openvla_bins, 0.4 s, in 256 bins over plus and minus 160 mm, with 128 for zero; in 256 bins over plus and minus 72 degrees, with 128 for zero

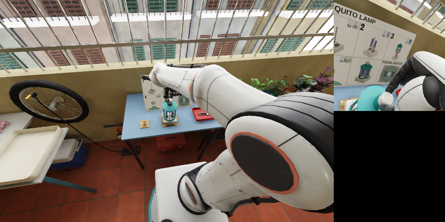R 19 -78 739, -1 65 76, 47 -66 58, 13, tips 21 43 176, 22 91 177, 10 64 89, -14 61 80, -31 59 72. Base. Head -9 49. Camera 1615, 0 -66 -75

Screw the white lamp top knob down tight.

129 128 128 128 178 185 0 128 128 128 128 128 128 128 128 128 128 128 128 128 128 128 128 128 128 128 128
